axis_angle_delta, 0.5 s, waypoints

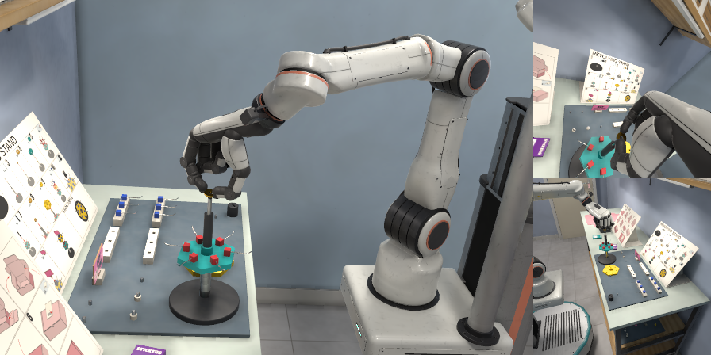R 534 139 255, 10 3 -99, 76 -64 6, 6, tips 24 46 155, 26 82 157, 9 63 91, -15 60 82, -31 59 74. Base. Camera 543 1111 721, -11 -91 -40, -99 8 9

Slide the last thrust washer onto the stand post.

position: 0.0 0.0 -0.5; rotation: 0.68 -0.72 0.13 0.2; gripper: 0.0; thumb: 0.1 0.4 -0.1; index: 0.0 -0.3 -0.1; middle: 0.0 0.0 0.0; ring: 0.0 0.0 0.0; little: 0.1 0.0 0.0
base: 0.0 0.0 0.0
